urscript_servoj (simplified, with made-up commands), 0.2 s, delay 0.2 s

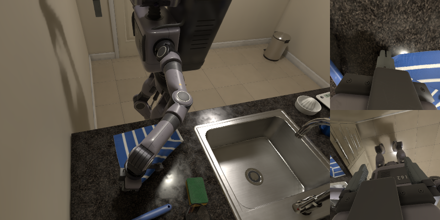R joints 150 -4 -107 58 151 -107 62, 340 22 1274, 0 0 -100, 0 -100 0, 94. L joints 42 84 -32 45 92 -83 -52, 348 745 927, 27 -3 -96, -16 -99 -1, 2. Torso joints 351. Camera 346 1049 1677, -24 -63 -74, -96 28 7
right: servoj([2.6160, -0.0709, -1.8706, 1.0056, 2.6385, -1.8625, 1.0755])
right: rq_move(0)
left: servoj([0.7249, 1.4662, -0.5518, 0.7847, 1.5994, -1.4573, -0.9014])
left: rq_move(248)
set_torso([0.351])

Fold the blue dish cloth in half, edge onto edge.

right: servoj([2.6151, -0.0722, -1.8709, 1.0029, 2.6382, -1.8635, 1.0747])
left: servoj([0.6808, 1.5833, -0.5405, 1.0061, 1.6745, -1.4989, -0.6439])
left: rq_move(244)
